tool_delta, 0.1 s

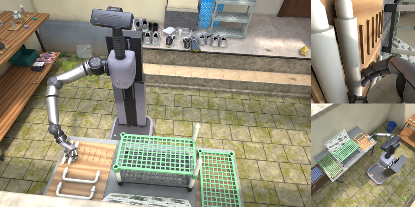R -491 1173 610, -8 77 -63, 99 0 -13, 24, tips 13 22 104, 19 59 105, 5 59 105, -8 34 55. Base. Camera 1196, 1 74 67, 100 -2 0

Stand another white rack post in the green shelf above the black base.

R503501503500500500505t500497501i501502500m500501501r500500501 B500500500
